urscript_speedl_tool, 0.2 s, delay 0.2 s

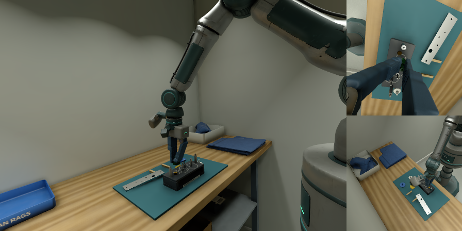R -15 262 650, -6 100 7, -70 -9 71, 8. Base. Camera 370, -1 13 99, 100 8 0

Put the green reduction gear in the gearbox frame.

speedl(in_tool([-0.001, -0.009, -0.006, 0.00, 0.00, 0.00]), a=5)
rq_move(255)
set_base([0.000, 0.000, 0.00])
